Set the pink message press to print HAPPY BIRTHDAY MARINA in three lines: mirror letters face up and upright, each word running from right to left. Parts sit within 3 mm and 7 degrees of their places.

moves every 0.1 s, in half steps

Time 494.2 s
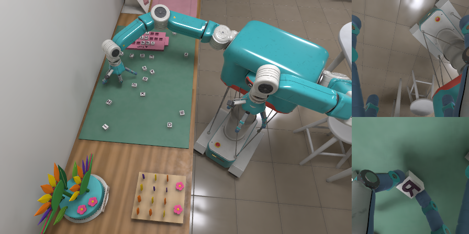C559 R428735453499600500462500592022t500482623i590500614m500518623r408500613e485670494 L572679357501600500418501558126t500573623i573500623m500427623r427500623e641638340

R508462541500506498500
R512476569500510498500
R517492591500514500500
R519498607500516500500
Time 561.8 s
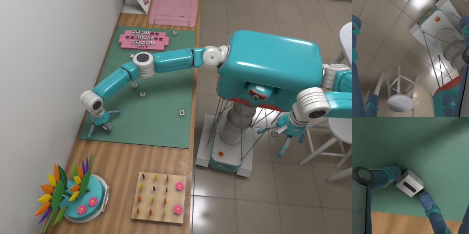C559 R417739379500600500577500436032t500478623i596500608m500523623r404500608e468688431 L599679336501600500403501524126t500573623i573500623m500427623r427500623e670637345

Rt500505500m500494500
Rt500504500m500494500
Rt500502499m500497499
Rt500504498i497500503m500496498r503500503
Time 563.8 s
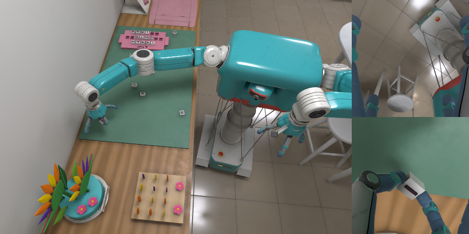C559 R418724379500600500577500436022t500484623i590500613m500519623r410500613e468681430 L599679336501600500403501524126t500573623i573500623m500427623r427500623e670637345

hold
hold
R501498522500504500500
R503502547500508500500
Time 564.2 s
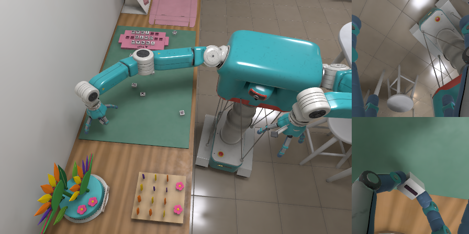C559 R418724380500600500576500435022t500484623i590500613m500519623r410500613e468681432 L599679336501600500403501524126t500573623i573500623m500427623r427500623e670637345

R506504579500512498500
R510504604500516498500
R512504621500520498500
R513504624500520498500
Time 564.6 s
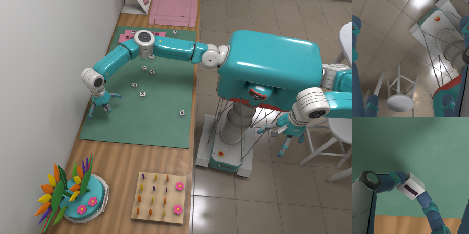C559 R419725400500600500569500427022t500484623i590500613m500519623r410500613e469671453 L599679336501600500403501524126t500573623i573500623m500427623r427500623e670637345

R515504624500520500500e551370550
R515504624500522500500
R511504627500522498500
R511504627501520498500
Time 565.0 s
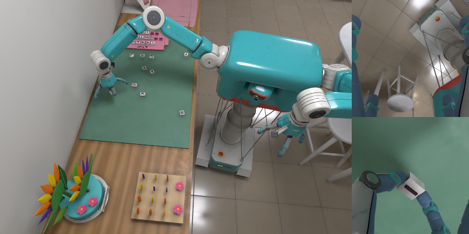C559 R422726423500600500559500419022t500484623i590500613m500519623r410500613e480647462 L599679336501600500403501524126t500573623i573500623m500427623r427500623e670638345

R513504624500520500500
R512504622500520500500
R512506622502520500500
R512506622502520500500e517490529
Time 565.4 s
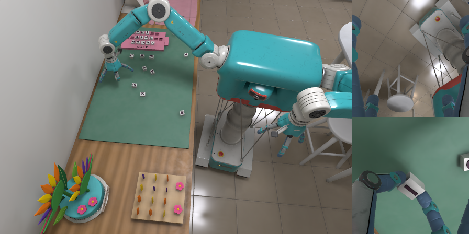C559 R425728453500600500544500410022t500484623i590500613m500519623r410500613e486639466 L599679336501600500403501524126t500573623i573500623m500427623r427500623e670638345

R513506624500520500500
R513504624500520500500
R513506624501520498500
R512506622502520500500
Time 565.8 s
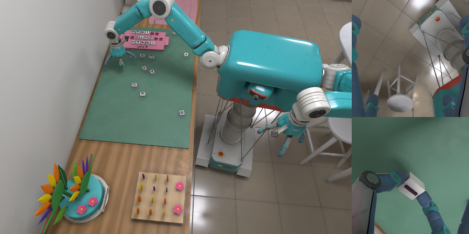C559 R428729479500600499530499405022t500484623i590500613m500519623r410500613e489639472 L599679336501600500403501524126t500573623i573500623m500427623r427500623e670638345

R512506621502520500500
R512504622502520500500e495526530
R512502622502520500500e493532532
R513500616502518500500
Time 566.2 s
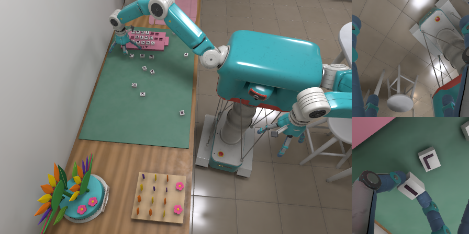C559 R430730506500600499515499401022t500484623i590500613m500519623r410500613e488644479 L599679336501600500403501524126t500573623i573500623m500427623r427500623e670637345

R509498584502512500500
R505498548502508500500
R503496532
R502492524500502500500e511514530
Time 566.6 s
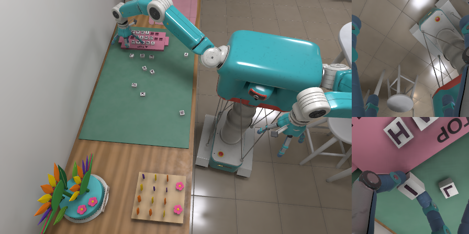C559 R432730519500600500508500400022t500484623i590500613m500519623r410500613e486650481 L599679336501600500403501524126t500573623i573500623m500427623r427500623e670637345

R500494527500504500500e533520560
R503498532500506500500e530526559
R501500533500506502500e517526537
R501498529502504501500e513524528
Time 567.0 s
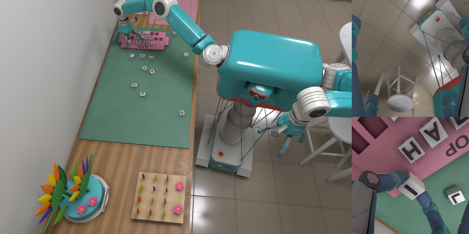C559 R432730525500600499505499400022t500484623i590500613m500519623r410500613e492654492 L599679337501600500403501524126t500573623i573500623m500427623r427500623e670637345

R501496539502506500500e514540536
R502498561500510500500e511568540
R505502575500512502500e501584531
R505506558500510500500e490578509
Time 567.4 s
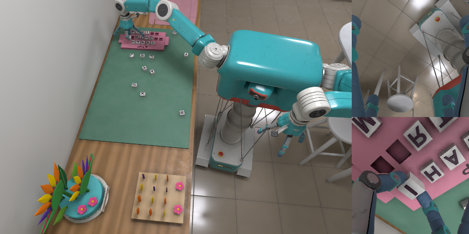C559 R433731537500600500498500400022t500484623i590500613m500519623r410500613e494667499 L599679337501600500403501524126t500573623i573500623m500427623r427500623e670638345

R499504539500506502500e472570484
R500504527500504502500e465560471
R503502514500502500500e476536477
R503498503
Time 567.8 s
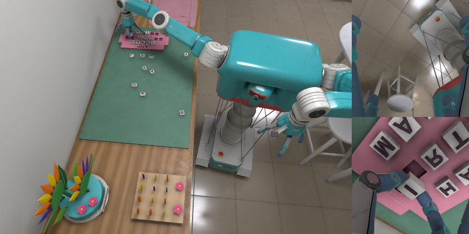C559 R434733543500600499494499400022t500484623i590500613m500519623r410500613e488679495 L599679336501600500403501524126t500573623i573500623m500427623r427500623e670638345

R500496500502500500500
R500498500
hold
hold
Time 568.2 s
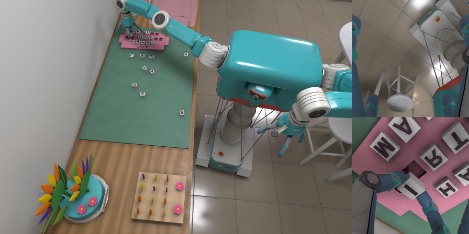C559 R434732543500600500494500400022t500484623i590500613m500519623r410500613e489679496 L599679336501600500403501524126t500573623i573500623m500427623r427500623e670637345

R505506503e516488517
R513516503e535472535
R515516503
R506512501
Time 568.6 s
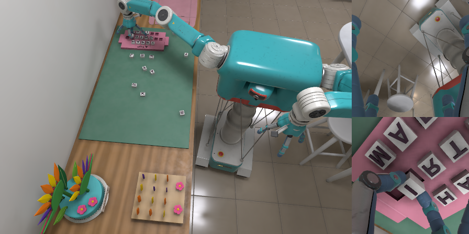C559 R436735544500600500494500400022t500484623i590500613m500519623r410500613e494675500 L599679337501600500403501524126t500573623i573500623m500427623r427500623e670637345

R500510500498500499500
R498508500
hold
hold
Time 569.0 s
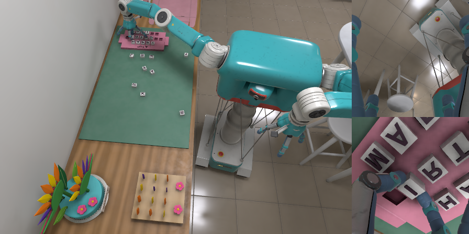C559 R436737543501600499494499400022t500484623i590500613m500519623r410500613e492678499 L599679336501600500403501524126t500573623i573500623m500427623r427500623e670637345

hold
hold
Rt500501500m500498499
Rt500499500m500499500
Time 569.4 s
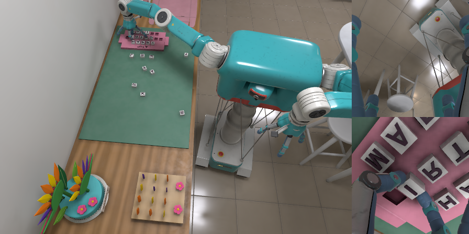C559 R436737543501600499494499400022t500484623i590500613m500519623r410500613e492678499 L599679336501600500403501524126t500573623i573500623m500427623r427500623e670637345

Rt500498500m500502500
Rt500497500m500503500
Rt500497500m500504500
Rt500496500i502500499m500502500r498500499
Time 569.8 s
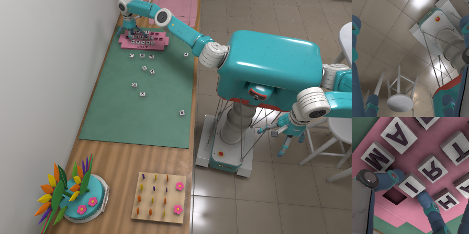C559 R436737543501600499494499400028t500481623i590500613m500522623r410500613e492678499 L599679336501600500403501524126t500573623i573500623m500427623r427500623e670637345

Ri504500497r496500497
Ri505500496r495500496
R502490501t500498500i504500497m500501500
R502476501i503500498r497500498
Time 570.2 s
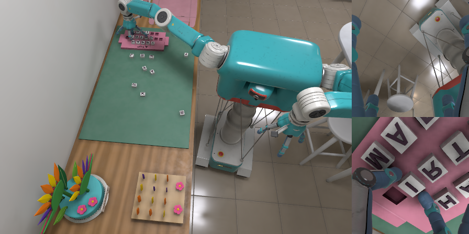C559 R436736544501600499494499400032t500478623i594500610m500523623r406500610e492677499 L599679336501600500403501524126t500573623i573500623m500427623r427500623e670637345

R500462490500500502500t500498500
R493456469r499500499
R487462444500498500500
R480480414500496498500e512434489
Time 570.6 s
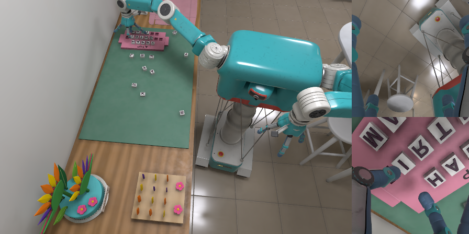C559 R434728537500600500495500400035t500476623i596500609m500524624r405500610e496667501 L599679336501600500403501524126t500573623i573500623m500427623r427500623e670637345

R477494394500494500500e507438486
R479500384500494500500r498500498
R482498379498494500500i500500499r498500498e495450470
R487498376498494500500e485444454
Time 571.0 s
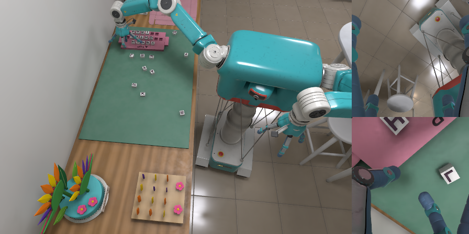C559 R429727513500600500499500400035t500476623i596500609m500524624r407500612e496654496 L599679336501600500403501524126t500573623i573500623m500427623r427500623e670637345

R496500378500494498500i501500499r498500498e487450454
R504500378500494498500i503500497r498500498
R511498378498494500500i503500497r496500496
R517498379498496500500i503500497
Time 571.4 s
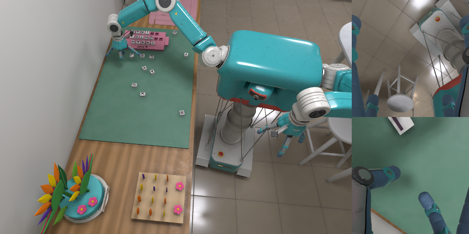C559 R429727486500600500504500400035t500476623i594500610m500524624r409500613e495645488 L599679336501600500403501524126t500573623i573500623m500427623r427500623e670637345

R526498381498494500500i502500498
R536498383498494500500e503482485
R548494388500494500500e506484488
R557492392500494500500i502500498
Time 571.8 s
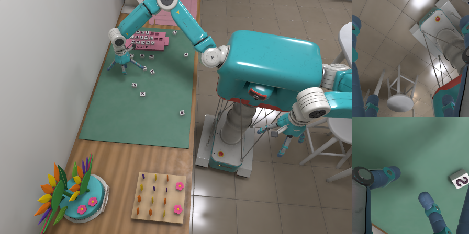C559 R437727460500600501508501400035t500476623i594500611m500524624r408500612e495640484 L599679336501600500403501524126t500573623i573500623m500427623r427500623e670637345

R567492398498494499500
R576490404498496499500e509486496
R584488413500496500500i502500498e510488500
R592488421500494500500
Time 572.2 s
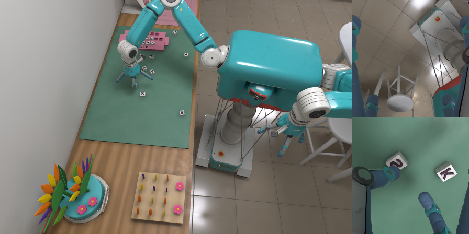C559 R452726439500600501512501401035t500476623i593500612m500524624r408500612e497636482 L599679336501600500403501524126t500573623i573500623m500427623r427500623e670637345

R594490429498494499500i502500498
R591490440498496499500i502500498
R576492456500496498500i502500498
R555494471i502500498
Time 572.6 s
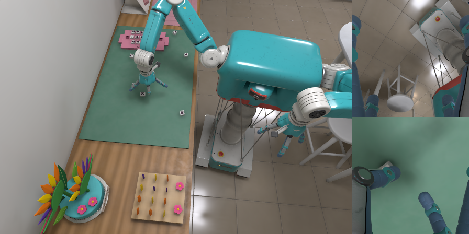C559 R471724425500600500516500401035t500476623i591500613m500524624r408500612e500633479 L599679336501600500403501524126t500573623i573500623m500427623r427500623e670637345

R533496484
R515496494
Re499506506
hold
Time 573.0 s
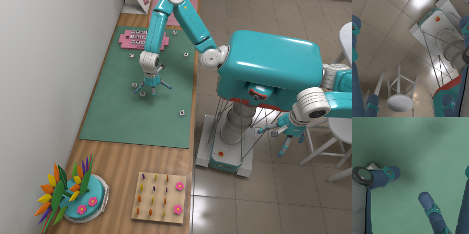C559 R476724423500600500516500401035t500476623i590500614m500524624r408500612e500632479 L599679336501600500403501524126t500573623i573500623m500427623r427500623e670637345

hold
hold
B496500500
B485500501
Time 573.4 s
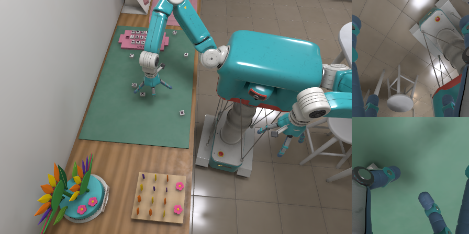C559 R476724423500600500516500401035t500476623i590500614m500524624r408500612e500633480 L599679336501600500403501524126t500573623i573500623m500427623r427500623e670637345

B471500502
B458500503
B449500503
B445500504
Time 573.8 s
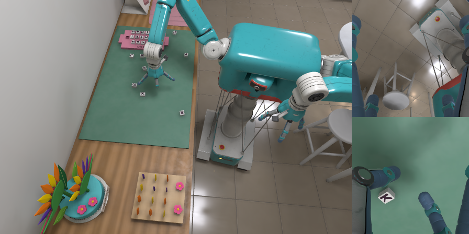C559 R480724440500600500517500401035t500476623i590500614m500524624r408500612e504633496 L604679353501600500403501524126t500573623i573500623m500427623r427500623e674637362

B446500505
B453500505
B464500504
B478500503
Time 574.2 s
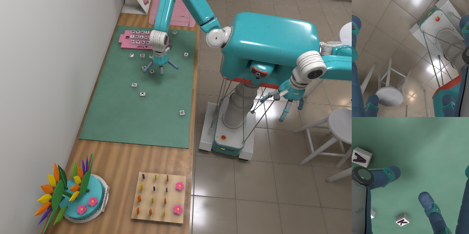C559 R485724458500600500518500402035t500476623i590500614m500524624r408500612e508633514 L609678373501600499403501523126t500573623i573500623m500427623r427500623e680637381

hold
hold
hold
hold
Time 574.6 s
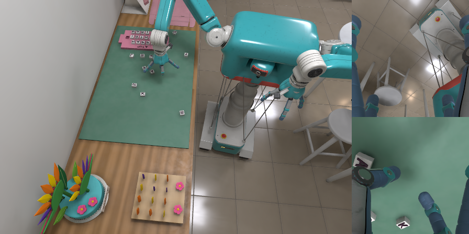C559 R485724459500600500518500402035t500476623i590500614m500524624r408500612e508633516 L610679374501600500403501523126t500573623i573500623m500427623r427500623e681638384

hold
hold
hold
hold
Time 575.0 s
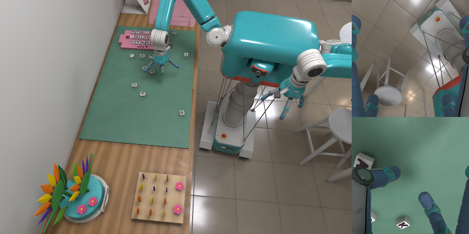C559 R485724459500600500518500402035t500476623i590500614m500524624r408500612e508633516 L610679374501600500403501523126t500573623i573500623m500427623r427500623e681638384

hold
R504498491500486500500
R510500479500468502500
R517502467499446502500
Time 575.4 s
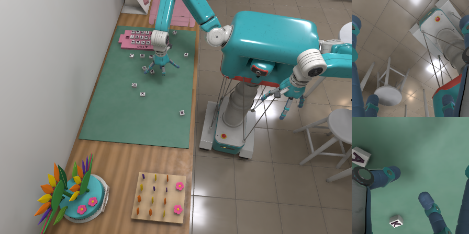C559 R486724457500600500529500404035t500476623i590500614m500524624r408500612e507634515 L610679374501600500403501523126t500573623i573500623m500427623r427500623e681638384

R523504456498428500500
R527504447500418500500
R528504444500414500500
R528504444498412500500e448546471
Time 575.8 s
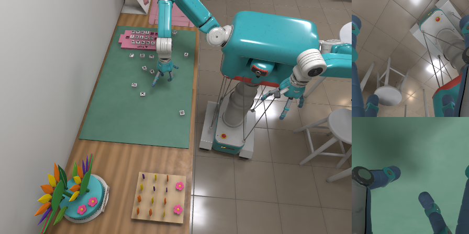C559 R491726447500600500571500430035t500476623i590500614m500524624r408500612e498640510 L610679374501600500403501523126t500573623i573500623m500427623r427500623e681638384

R526504445498412500500
R526504445498412500500
R528504444499412502500
R528504444499412502500
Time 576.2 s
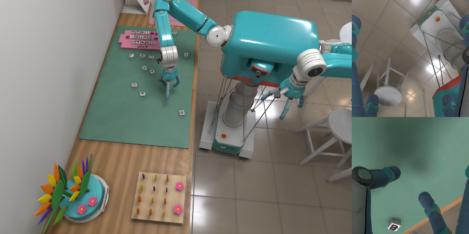C559 R497727434500600500600500497035t500476623i590500614m500524624r408500612e487651501 L610679374501600500403501523126t500573623i573500623m500427623r427500623e681637384

R528504444498412500500
R528504444500412500500
R528504444500412500500
R528504444498412500500
